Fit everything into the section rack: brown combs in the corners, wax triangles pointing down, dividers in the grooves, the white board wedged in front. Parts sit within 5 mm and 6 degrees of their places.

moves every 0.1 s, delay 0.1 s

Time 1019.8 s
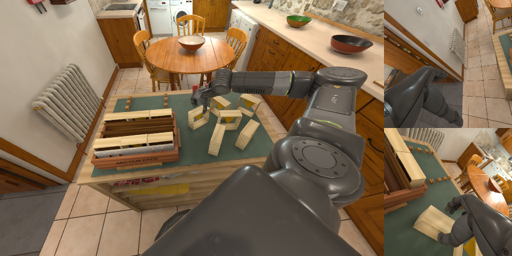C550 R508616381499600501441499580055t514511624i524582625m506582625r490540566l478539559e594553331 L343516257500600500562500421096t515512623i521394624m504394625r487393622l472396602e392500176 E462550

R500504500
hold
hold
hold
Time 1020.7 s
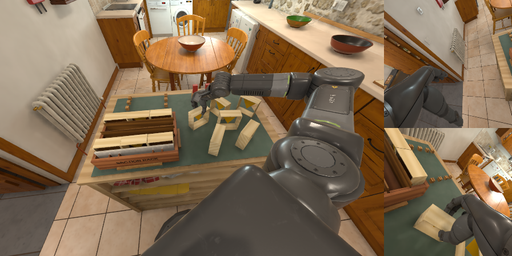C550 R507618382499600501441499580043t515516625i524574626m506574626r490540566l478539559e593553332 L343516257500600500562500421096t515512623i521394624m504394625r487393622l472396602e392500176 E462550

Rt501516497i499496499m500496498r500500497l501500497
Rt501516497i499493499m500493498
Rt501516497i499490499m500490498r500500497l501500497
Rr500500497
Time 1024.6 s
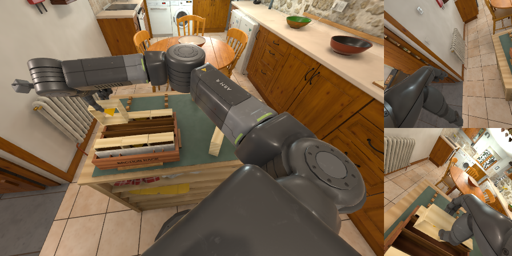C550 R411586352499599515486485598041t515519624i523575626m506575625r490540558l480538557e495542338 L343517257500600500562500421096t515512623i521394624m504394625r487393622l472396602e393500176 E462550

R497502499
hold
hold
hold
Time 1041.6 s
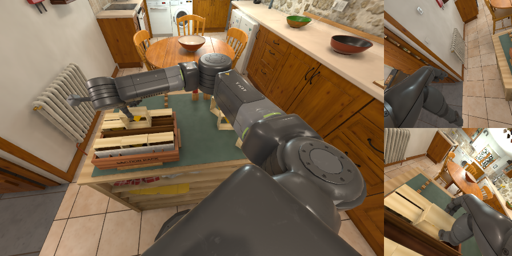C550 R436596355500599515486485598041t515518624i523574625m506574625r491541557l480538556e515551348 L343516257500600500562500421096t515512623i521394624m504394625r487393622l472396602e393499176 E462550

hold
R501503504496500499500
R500507509492500497500
R500511512490501497500
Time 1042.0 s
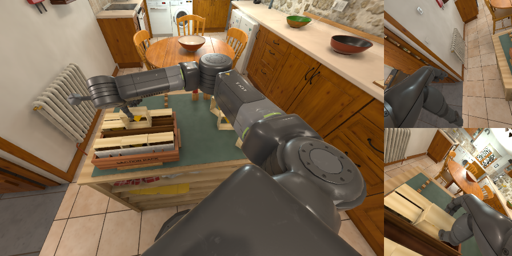C550 R436598356502599510485490598041t515518624i523574625m506574625r491541557l480538556e516552348 L343516257500600500562500421096t515512623i521394624m504394625r487393622l472396602e393499176 E462550

R500512511491500498500
R500515507494500500500e501504500
R501517503
R502519500
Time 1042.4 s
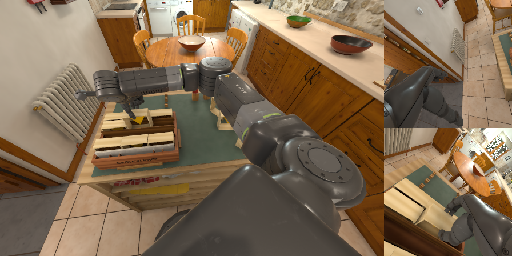C550 R436604359504600501486499599041t515518624i523574625m506574625r491541557l480538556e516554348 L343517257500600500562500421096t515512623i521394624m504394625r487393622l472396602e393500175 E462550

R502520499
R500518500
R499516500
R499512500
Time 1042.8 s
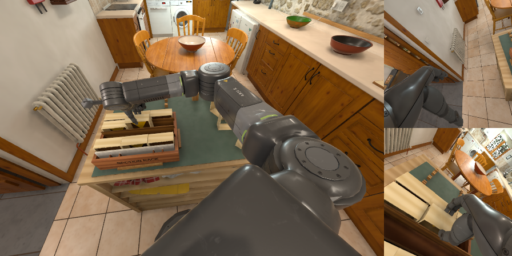C550 R435611359504600501486499599041t515518624i523574625m506574625r491541557l480538556e516558347 L343517257500600500562500421096t515512623i521394624m504394625r487393622l472396602e393500175 E462550

R499507499
R499503499
R499501499
hold
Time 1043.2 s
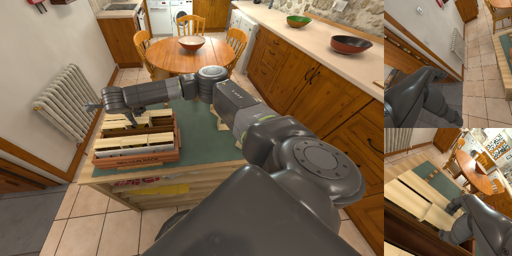C550 R434614359504600501486499599041t515518624i523574625m506574625r491541557l480538556e515560347 L343517257500600500562500421096t515512623i521394624m504394625r487393622l472396602e393500175 E462550

hold
R501500500
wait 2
Rt500509499i500496499m500496499
Rt500501500i500500501m500500501
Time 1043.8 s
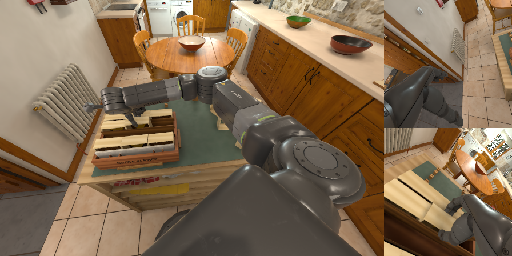C550 R434614359504600502486499599041t515518624i523574625m506574625r491541557l480538556e514560347 L343517257500600500562500421096t515512623i521394624m504394625r487393622l472396602e393500175 E462550

Rt500499500i500501500m500501500
R502497500t500499500i500502500m500502500
R502487500t500499500i500503500m500502500
R505473502500501500500t500498500i500503500m500503500
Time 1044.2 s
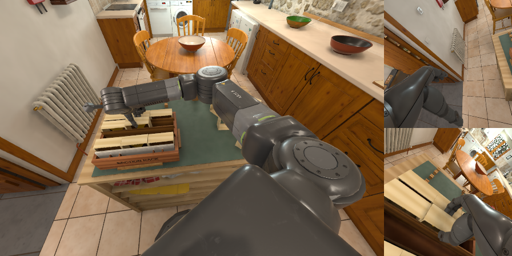C550 R434614359504600502486499599045t515516625i523576625m506576626r491541557l480538556e514560347 L343517257500600500562500421096t515512623i521394624m504394625r487393622l472396602e393500176 E462550

R518462507500505500500t500495500i500505500m500506500r500499502l500500501e513479506
R534459513500509500500t500496500r500498503l499501502
R549465519500513500500t500498500r500499506l499501503
R557473522500515501500l500501502
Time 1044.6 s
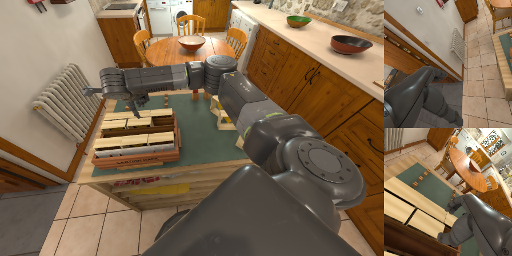C550 R443599362504600502494499600055t515512625i523581625m506582626r491539560l479538558e520553349 L343516257501600500562500421096t515512623i521394624m504394625r487393622l472396602e393499176 E462550

R561481525500516501500e546492506
R562486525500517500500i501501500r499500502e546493503
R562490525500517500500e546495501
R563493525500517500500r500500502e546498498
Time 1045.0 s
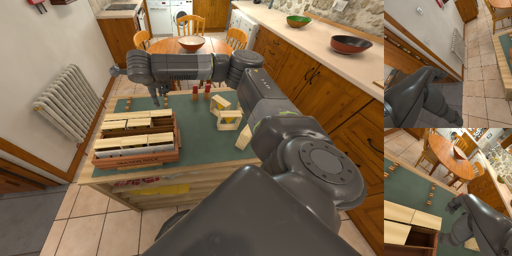C550 R466593372503600501517499599055t515511625i524581625m506582626r490539564l479539559e537551351 L343517257500600500562500421096t515512623i521394624m504394625r487393622l472396602e392500175 E462550

R565497525500517500500r500501501e548500495
R564494525501518501500r500501501
R565502525501518500500
R563505525500517500500
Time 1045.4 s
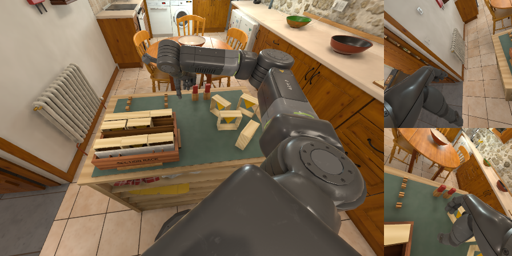C550 R495592384502600501543498590055t515511625i524582625m506582626r490540566l479539559e561550349 L343517257500600500562500421096t515512623i521394624m504394625r487393622l472396602e392500175 E462550

R562506525500517500500
R562509525500517500500
R560514524501517500500e532500486
R559518524501516501500
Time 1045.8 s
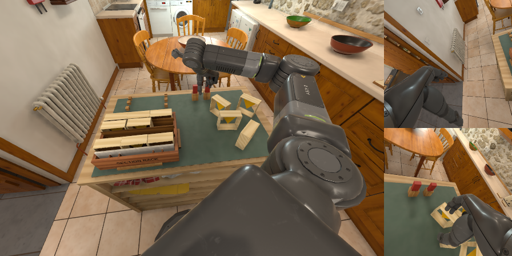C550 R516595393502600500560499580055t515511625i524582625m506582626r490540566l479539559e572551345 L343517257500600500562500421096t515512623i521394624m504394625r487393622l472396602e392500175 E462550

R554524522501515501500
R546529518500513500500
R531531512500508500500
R517527506501504500500
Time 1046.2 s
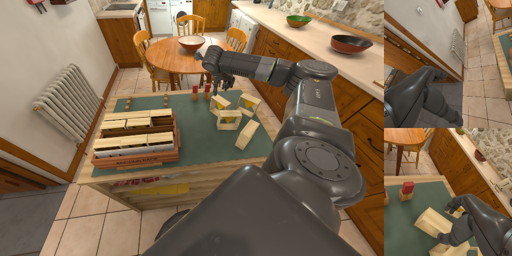C550 R537606402501600500575499566055t515511625i524582625m506582626r490540566l479539559e582553339 L343516257500600500562500421096t515512623i521394624m504394625r487393622l472396602e392500175 E462550

R506516502501502500500
hold
hold
hold
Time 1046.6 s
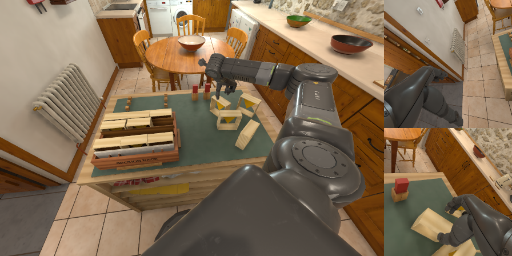C550 R539611403501600501577499564055t515511625i524582625m506582626r490540566l479539559e583554339 L343516257500600500562500421096t515512623i521394624m504394625r487393622l472396602e392500175 E462550

hold
hold
hold
R498499500
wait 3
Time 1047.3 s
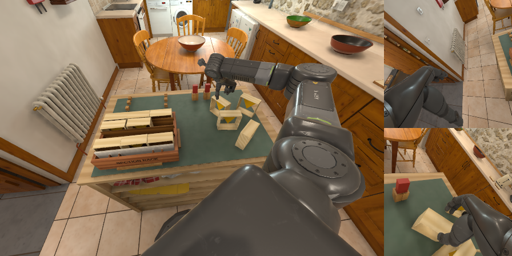C550 R539611403501600501576499564055t515511625i524582625m506582626r490540566l479539559e583554339 L343516257500600500562500421096t515512623i521394624m504394625r487393622l472396602e392500175 E462550

R501505499
R501511499
R501515499
R500514500
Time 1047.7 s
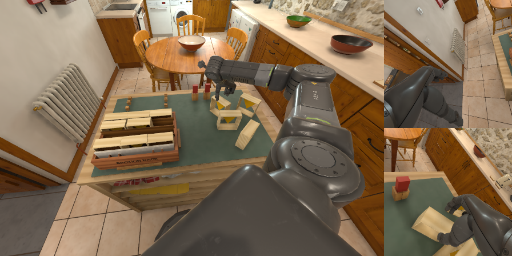C550 R539614403501600501576499564055t515511625i524582625m506582626r490540566l479539559e582555339 L343516257500600500562500421096t515512623i521394624m504394625r487393622l472396602e392500175 E462550

R500511500
R500508500
hold
R500501499
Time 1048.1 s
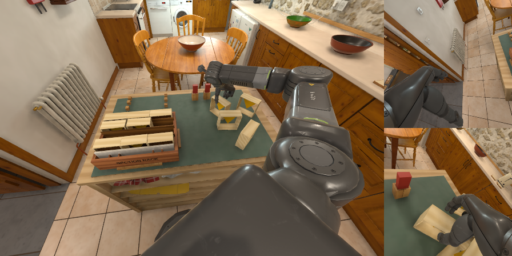C550 R539618403501600501576499564055t515511625i524582625m506582626r490540566l479539559e582556339 L343516257500600500562500421096t515512623i521394624m504394625r487393622l472396602e392500175 E462550

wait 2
Rt500505500i500494500m500494500
Rt500511500i500489500m500488500
Rt500512500i500488500m500488500
Rt500501500i500495500m500494500
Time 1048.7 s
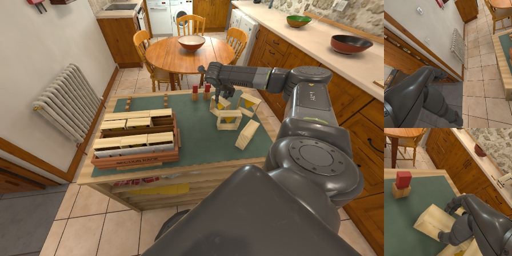C550 R539618403501600501576499564045t515516625i524576625m506576626r490540566l479539559e582556340 L343516257500600500562500421096t515512623i521394624m504394625r487393622l472396602e392500175 E462550

Rt501506499i499499500m500498499
Rt501514497i499497499m500496497r500500497l500501498
Rt502520496i499494499m500493497l501500497
Ri499492498r500500497l501500497
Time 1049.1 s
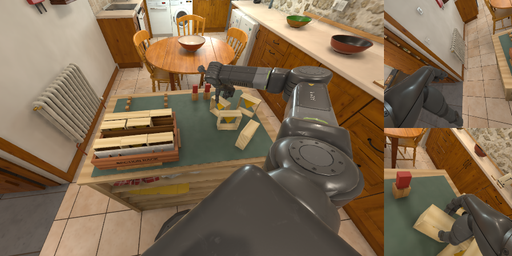C550 R539618403501600501576499564042t515517625i524574626m507574626r490540565l479539559e582556340 L343516257500600500562500421096t515512623i521394624m504394625r487393622l472396602e392500175 E462550

Ri499490498m499489497r500500497l501500498
Rr500500497l500500498
Rt501518496r500500497l500500498
hold
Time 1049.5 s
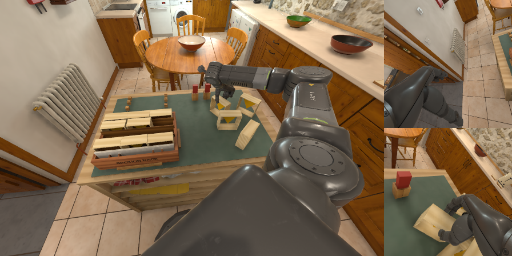C550 R539618403501600501576499564041t516518624i524574625m506574625r490540560l479539554e582556340 L343516257500600500562500421096t515512623i521394624m504394625r487393622l472396602e392500175 E462550

Rt500518496r500501497l500501498
Rl501499502
Rl501499502
hold
Rl501499502
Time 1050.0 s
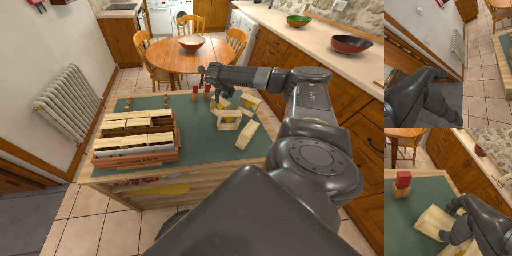C550 R539618403501600501576499564041t515518624i524574625m506574625r490541558l480538556e582556340 L343516257500600500562500421096t515512623i521394624m504394625r487393622l472396602e392500175 E462550

hold
Rt502518497
hold
hold
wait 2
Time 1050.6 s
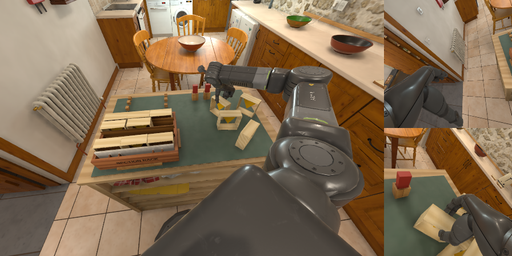C550 R539618403501600501576499564041t515518624i524574625m506573625r490541558l480538556e582556340 L343516257500600500562500421096t515512623i521394624m504394625r487393622l472396602e392500175 E462550

R500488499
R500475499
R500458500
R499447499
R493439496500498499500e500484501
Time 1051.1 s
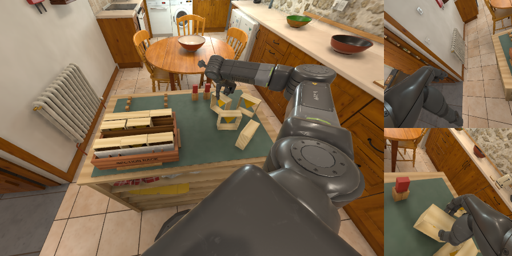C550 R539607403501600501577499564041t515518624i524574625m506573625r490541558l480538556e583553339 L343516257500600500562500421096t515512623i521394624m504394625r487393622l472396602e392499175 E462550

R485440491500494499500e496484503
R468453482501488499500e492488505
R453468473502482499500e488494507
R443480468503479499500e482495510
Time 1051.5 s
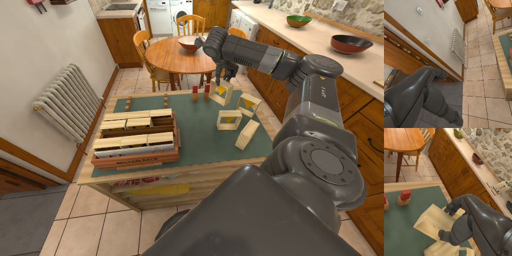C550 R530586398501600502569497573041t515518624i524574625m506573625r490541558l480538556e580548341 L343516257500600500562500421096t515512623i521394624m504394625r487393622l472396602e392500175 E462550

R441486467503478499500e478496512
R440491466503478499500e474496513
R440494465502478499500e470497513
R440495465503478499500e466497513
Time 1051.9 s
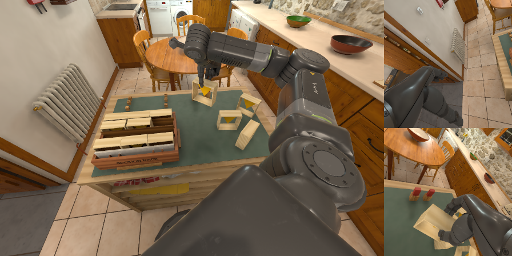C550 R510582386502600507547493588041t515518624i524574625m506573625r490541558l480538556e573547344 L343516257500600500562500421096t515512623i521394624m504394625r487393622l472396602e392500175 E462550

R441498466503478499500e464498512
R440501466503477499500e461498511
R441502466502477499500e458499508
R444505467502479499500e458500507
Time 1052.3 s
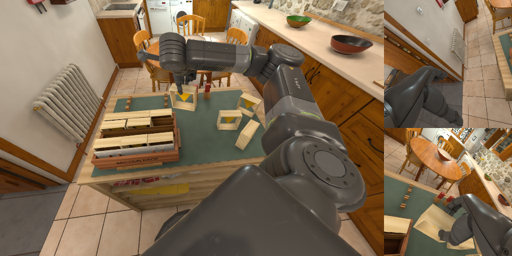C550 R482581371501599512514488598041t515518624i524574625m506573625r490541558l480538556e554546350 L343516257500600500562500421096t515512623i521394624m504394625r487393622l472396602e393499175 E462550

R449508470502481500500e462503505
R461512477502485500500e472505503
R475513485501489500500e481507501
R489508492e490502500
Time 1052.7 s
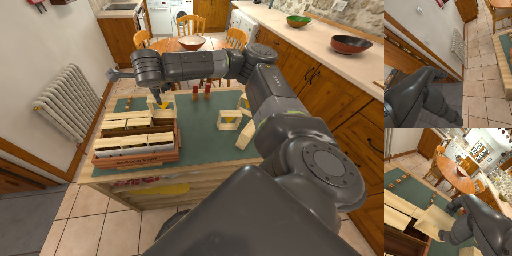C550 R464585360499599515489485598041t515518624i524574625m506573625r490541558l480538556e542547352 L343516257500600500562500421096t515512623i521394624m504394625r487393622l472396602e393499176 E462550

R498503497e497501500
hold
hold
hold
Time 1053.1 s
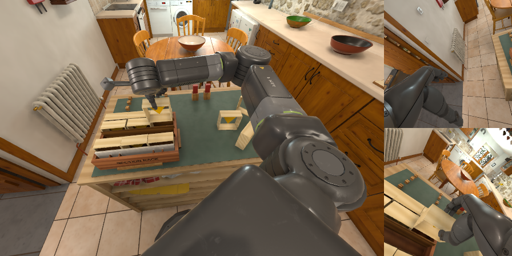C550 R462586359498599515487485598041t515518624i524574625m506573625r490541558l480538556e541548352 L343516257500600500562500421096t515512623i521394624m504394625r487393622l472396602e393500175 E462550

R501499500
hold
R502500501
hold
hold
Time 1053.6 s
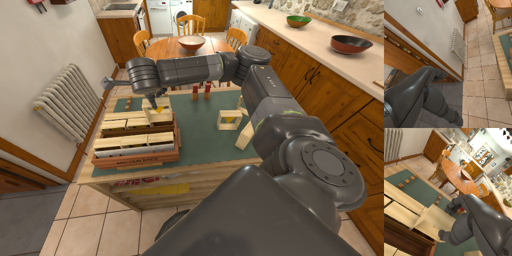C550 R462587359498599515487485598041t515518624i524574625m506573625r490541558l480538556e542548352 L343516257500600500562500421096t515512623i521394624m504394625r487393622l472396602e393500176 E462550

hold
R505506500501499501500
R507512500501498501500
R507515501
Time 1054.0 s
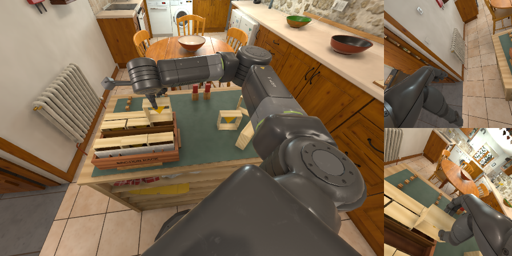C550 R462587359498599515486485598041t515518624i524574625m506573625r490541558l480538556e542548352 L343516257500600500562500421096t515512623i521394624m504394625r487393622l472396602e393500176 E462550

R503511501
R502510501
R501508500
R501506498
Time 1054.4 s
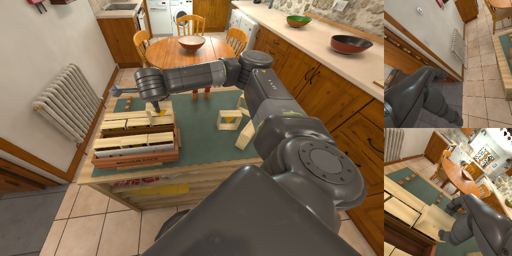C550 R463593360497599516485484598041t515518624i524574625m506573625r490541558l480538556e544552351 L343516257500600500562500421096t515512623i521394624m504394625r487393622l472396602e393500175 E462550

R501504495
R501504496
R502504498
R502503500
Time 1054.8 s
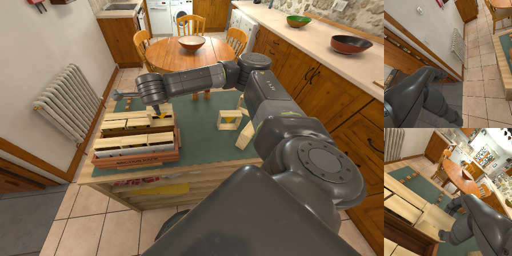C550 R463595359497599516485484598041t515518624i524574625m506573625r490541558l480538556e544553351 L343516257500600500562500421096t515512623i521394624m504394625r487393622l472396602e393500175 E462550

hold
hold
R501499500
hold
